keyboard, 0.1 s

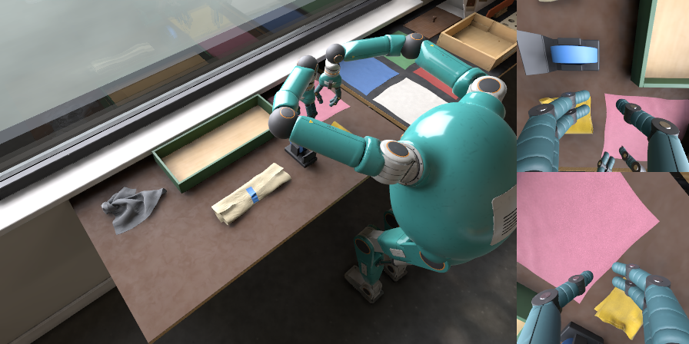R 273 1036 1160, -1 100 0, 98 1 -17, 26, tips 0 -23 146, 12 21 147, -12 21 147. L 157 988 1023, 1 100 0, -59 1 80, 37, tips 0 27 145, 12 -26 146, -12 -26 146. Base. Camera 1119, -2 80 60, 100 2 0

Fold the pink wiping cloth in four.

R> d9 w5 e4 z3 thumb 0 -1 0 L> d3 f3 w5
